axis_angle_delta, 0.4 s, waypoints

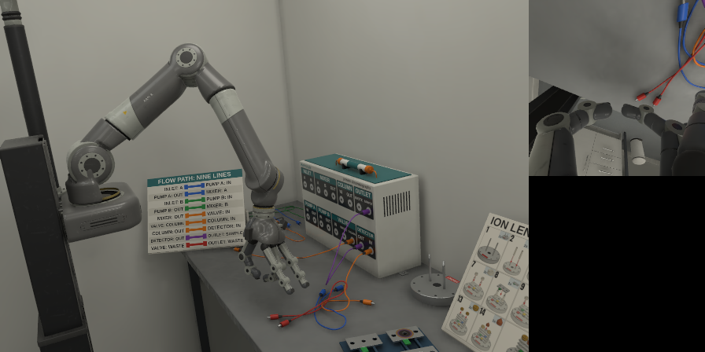R 426 -257 89, -17 -5 -98, 41 -91 -3, 13, tips 0 -19 158, 30 125 157, 0 17 160, -30 123 158. Base. Camera 2 -1414 689, 36 90 -25, 91 -40 -11

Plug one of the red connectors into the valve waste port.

position: 0.7 -6.3 -2.1; rotation: -0.12 -0.01 -0.99 36.3; gripper: 1.3; thumb: 0.0 0.0 0.0; index: 0.0 0.0 0.0; middle: 0.0 0.0 0.0; ring: 0.0 0.2 -0.2
base: 0.0 0.0 0.0
